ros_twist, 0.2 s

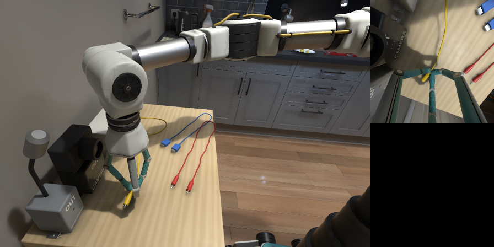R 625 56 25, 0 -1 -100, -100 0 0, 2, tips 0 -12 198, 0 1 199, -8 4 198. Camera 481 338 445, 9 -81 -58, -99 -15 6

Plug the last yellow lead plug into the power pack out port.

twist: {linear: {x: -0.004, y: -0.004, z: 0.001}, angular: {x: 0.00, y: 0.00, z: 0.00}}
gripper: {position: 0.000}
thumb: {thumb_x: 0.000, thumb_y: 0.000, thumb_z: 0.000}
index: {index_x: 0.000, index_y: 0.000, index_z: 0.000}
middle: {middle_x: 0.000, middle_y: 0.000, middle_z: 0.000}
